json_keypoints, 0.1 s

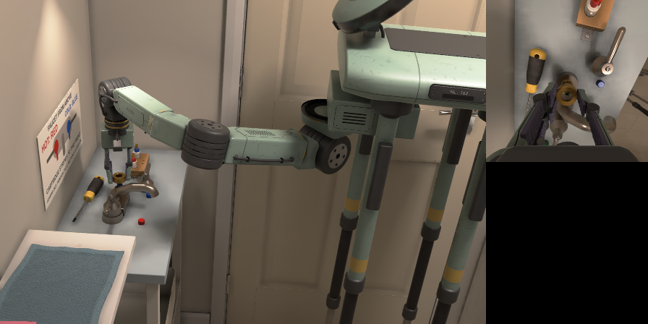R 768 -18 79, 0 0 -100, -96 -28 0, 35. Camera 331 1394 954, 6 -87 -49, -99 -10 6
{"arm": {"points": [768.2, -17.9, 198.9, 794.6, -10.2, 78.9, 741.9, -25.7, 78.9]}}

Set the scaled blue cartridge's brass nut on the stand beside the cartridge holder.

{"arm": {"points": [768.5, -27.9, 208.9, 794.1, -29.2, 88.9, 743.0, -26.9, 88.9]}}
